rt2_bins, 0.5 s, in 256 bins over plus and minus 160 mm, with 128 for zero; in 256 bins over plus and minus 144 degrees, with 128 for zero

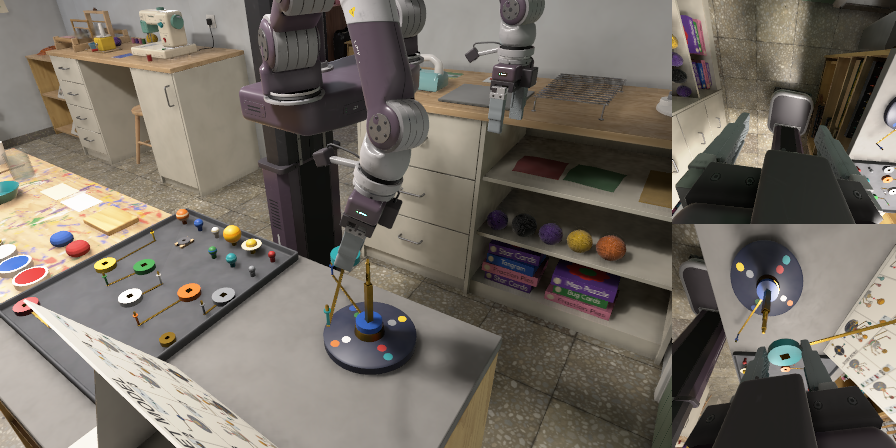R 382 -394 210, -30 -13 -94, 41 -91 -1, 47. L 397 118 283, 0 0 -100, 0 -100 0, 94. Base. Camera 784 -838 621, -60 62 -51, 74 67 -6

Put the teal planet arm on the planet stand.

0 167 155 128 128 128 154 155 128 128 128 128 128 128 0 128 128 128
